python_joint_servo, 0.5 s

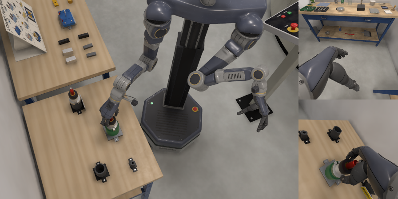R joints 60 8 -36 107 0 -77 8, 436 -381 974, -1 0 -100, 86 -51 0, 55, tips 15 11 125, 23 82 126, 6 81 125, -10 40 64, -21 39 58. L joints -43 51 75 134 -29 -99 5, 425 287 1154, 40 -38 -83, -56 -82 10, 96, tips 15 12 123, 21 -106 124, 4 -106 125, -13 -107 122, -28 -104 102. Torso joints 723. Base. Camera 1043 -180 2366, -48 -1 -88, -13 99 6
right.servo_j([1.052, 0.134, -0.635, 1.875, -0.007, -1.344, 0.134])
right.gripper.move(0.055)
right.move_thumb(0.015, 0.011, 0.125)
right.move_index(0.023, 0.082, 0.126)
right.move_middle(0.006, 0.081, 0.125)
right.move_ring(-0.010, 0.040, 0.064)
right.move_little(-0.021, 0.039, 0.058)
left.servo_j([-0.745, 0.888, 1.314, 2.337, -0.508, -1.734, 0.093])
left.gripper.move(0.096)
left.move_thumb(0.015, 0.012, 0.123)
left.move_index(0.021, -0.106, 0.124)
left.move_middle(0.004, -0.106, 0.125)
left.move_ring(-0.013, -0.107, 0.122)
left.move_little(-0.028, -0.104, 0.102)
torso.move(0.723)
base.move(0.000, 0.000, 0.000)

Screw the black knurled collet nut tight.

right.servo_j([1.211, 0.382, -0.618, 1.621, 0.757, -1.541, -0.908])
right.gripper.move(0.054)
right.move_thumb(0.015, 0.012, 0.125)
right.move_ring(-0.010, 0.040, 0.066)
right.move_little(-0.021, 0.039, 0.059)
left.servo_j([-0.745, 0.888, 1.315, 2.336, -0.507, -1.733, 0.093])
